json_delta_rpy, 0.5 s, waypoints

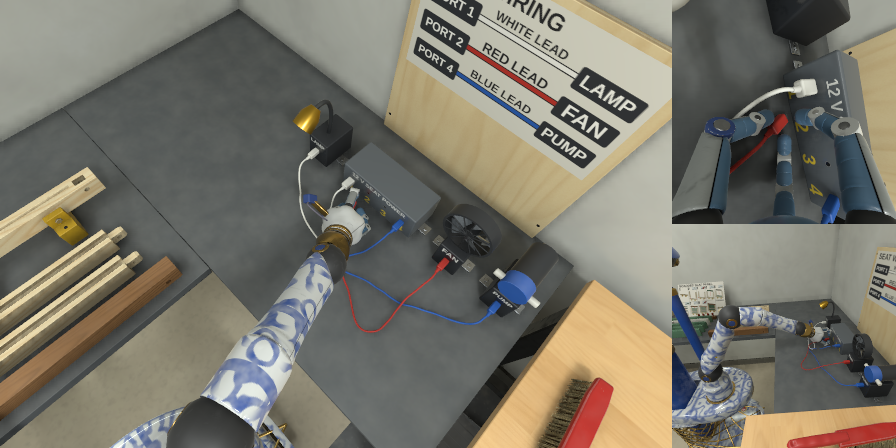R 705 202 21, 73 39 -57, 66 -64 41, 29, tips 0 -22 146, 20 11 146, -19 12 146. Base. Camera 340 -65 826, 34 29 -90, 71 -70 4

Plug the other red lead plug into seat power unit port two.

{"arm": {"position": {"x": -2.8, "y": 0.8, "z": -4.5}, "rotation": {"roll": -0.1, "pitch": 0.0, "yaw": 0.0}, "grip": 0.10, "thumb": {"thumb_x": 0.0, "thumb_y": 6.0, "thumb_z": 0.7}, "index": {"index_x": -7.5, "index_y": -4.3, "index_z": 0.2}, "middle": {"middle_x": 5.7, "middle_y": -3.9, "middle_z": 0.0}}, "base": {"forward": 0.0, "left": -0.1, "turn_left": 0.0}}
